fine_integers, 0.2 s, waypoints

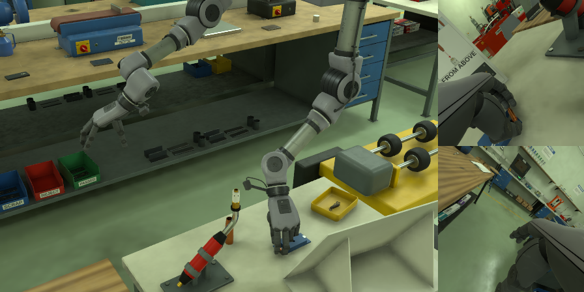R 705 -47 964, 14 -7 -99, 98 -15 15, 96, tips 15 -12 123, 26 105 124, 5 106 125, -16 106 122, -40 102 103. L 369 398 778, 1 4 -100, -30 -95 -4, 30, tips 15 -25 123, 22 -68 125, 5 -72 125, -11 -40 63, -27 -38 57. Camera 1009 1249 1685, -41 -77 -49, -88 47 0
70479,-4724,96390,22789,19444,824,9600,1501,-1204,12307,2592,10542,12444,500,10633,12532,-1610,10618,12174,-3972,10202,10318,36878,39772,77820,-30629,4727,-3,2994,1546,-2502,12348,2234,-6761,12456,500,-7230,12528,-1139,-4037,6314,-2713,-3779,5711

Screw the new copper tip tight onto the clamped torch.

70472,-4712,96387,22789,19445,825,9600,1499,-1201,12307,2591,10539,12445,500,10631,12533,-1610,10615,12175,-3972,10200,10320,36877,39773,78121,-30626,4728,-1,1433,1568,-2989,12251,2259,-6644,12511,500,-6688,12415,-1138,-4039,6080,-2709,-3778,5588
